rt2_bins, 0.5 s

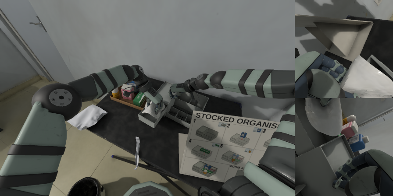R 546 -259 860, 21 -2 -98, 59 80 11, 0, tips 12 34 104, 19 44 104, 5 42 104, -8 36 47. L 467 -125 882, 1 -7 -100, 70 72 -5, 31, tips 13 -4 107, 17 -48 105, 4 -47 104, -11 -47 103. Base. Head -12 46. Camera 131 -18 1329, 67 -14 -73, -20 -98 0

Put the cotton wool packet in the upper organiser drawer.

0 128 128 128 128 128 128 255 128 128 128 128 128 128 128 128 128 128 128 128 131 131 94 132 130 124 204 128 128 128 128 128 128 128 128 128 128 128 128 128 128 128 128 128
